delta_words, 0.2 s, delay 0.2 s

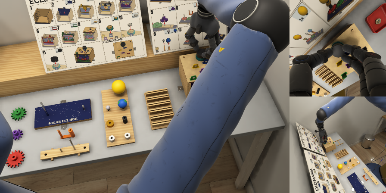R 165 941 899, 0 100 0, 81 0 -58, 22, tips 0 -24 176, 15 22 178, -15 21 177. Base. Camera 1096, -5 81 58, 100 6 0

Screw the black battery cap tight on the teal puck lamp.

R right 2 down 4 away 1 cw 50 close 15t500503499i500498499m500498499 B500500500
